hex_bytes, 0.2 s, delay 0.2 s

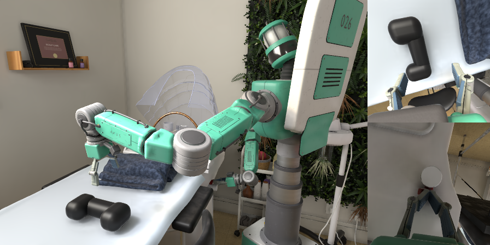R 189 657 1291, -85 31 43, -45 0 -89, 0. L -271 351 747, 7 98 17, 37 -18 91, 92. Base. Camera 637, 0 22 98, 100 0 0

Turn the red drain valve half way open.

800800800800800800FF9800800800800800800359800800800
